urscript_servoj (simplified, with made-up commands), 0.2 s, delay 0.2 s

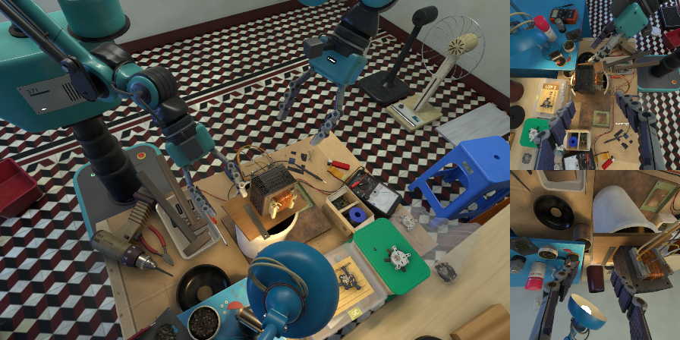R joints -37 56 138 -20 50 50, 691 244 301, 67 18 -72, 0 97 24, 64. L joints 31 58 104 27 99 -106, 674 429 415, 9 -47 -88, -97 -22 2, 78. Torso joints 298. Camera 953 128 828, -46 33 -82, 52 85 5
right: servoj([-0.6543, 0.9807, 2.4096, -0.3518, 0.8701, 0.8732])
right: rq_move(115)
left: servoj([0.5369, 1.0139, 1.8119, 0.4709, 1.7311, -1.8415])
left: rq_move(84)
set_torso([0.298])

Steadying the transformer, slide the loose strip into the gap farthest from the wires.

right: servoj([-0.6550, 0.9811, 2.4097, -0.3520, 0.8692, 0.8737])
left: servoj([0.4973, 1.2082, 1.7496, 0.5164, 1.7582, -1.9736])
